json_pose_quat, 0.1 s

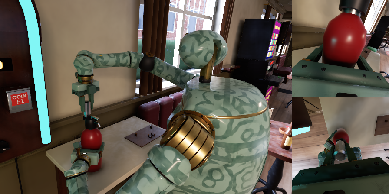R 536 8 310, 1 -2 -100, -24 -97 1, 33. L 515 7 124, 37 -93 1, -93 -37 0, 93. Base. Camera 3 649 647, 35 -88 -32, -92 -38 6
{"right": {"position": [0.536, 0.008, 0.310], "rotation": [0.008, 0.993, -0.120, 0.006], "gripper": 0.033}, "left": {"position": [0.515, 0.007, 0.124], "rotation": [0.399, 0.582, -0.397, 0.588], "gripper": 0.093}, "base": [0.000, 0.000, 0.000]}

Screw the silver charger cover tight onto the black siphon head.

{"right": {"position": [0.535, 0.007, 0.309], "rotation": [0.008, 0.993, -0.118, 0.006], "gripper": 0.023}, "left": {"position": [0.514, 0.007, 0.121], "rotation": [0.397, 0.582, -0.398, 0.587], "gripper": 0.083}}
